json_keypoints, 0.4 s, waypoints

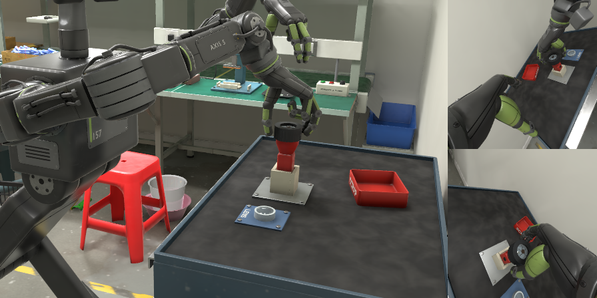R 508 30 141, 1 -2 -100, 82 57 0, 64, tips 14 7 124, 24 86 125, 6 86 125, -10 41 63, -22 40 56. L 434 245 255, 3 -1 -100, -88 47 -3, 96, tips 15 12 123, 23 -106 124, 6 -106 125, -10 -40 66, -21 -39 60. Base. Camera 747 -983 458, -33 88 -33, 93 36 3
{"right": {"points": [507.5, 31.8, 261.3, 474.0, 6.0, 141.5, 542.6, 53.9, 141.2], "thumb": [14.5, 7.1, 124.3], "index": [24.2, 85.7, 125.2], "middle": [6.1, 85.9, 125.5], "ring": [-9.8, 41.3, 63.4], "little": [-22.0, 40.0, 56.4]}, "left": {"points": [430.4, 246.3, 375.3, 383.1, 272.1, 253.4, 485.3, 217.4, 257.3], "thumb": [15.1, 12.3, 123.0], "index": [23.2, -105.5, 124.3], "middle": [5.9, -106.2, 125.3], "ring": [-10.0, -40.4, 66.5], "little": [-21.3, -39.3, 59.7]}, "base": [0.0, 0.0, 0.000]}

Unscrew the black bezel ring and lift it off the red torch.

{"right": {"points": [508.6, 31.6, 262.6, 469.2, 42.4, 142.2, 549.8, 18.8, 143.0], "thumb": [14.1, 6.6, 124.2], "index": [24.2, 86.4, 125.2], "middle": [6.1, 86.0, 125.5], "ring": [-9.8, 40.1, 65.6], "little": [-21.9, 39.9, 58.9]}, "left": {"points": [430.6, 246.2, 375.3, 383.2, 272.1, 253.5, 485.5, 217.4, 257.3], "thumb": [15.1, 12.0, 123.1], "index": [23.1, -105.6, 124.2], "middle": [6.0, -106.2, 125.3], "ring": [-10.1, -40.5, 66.5], "little": [-21.0, -39.3, 59.7]}}
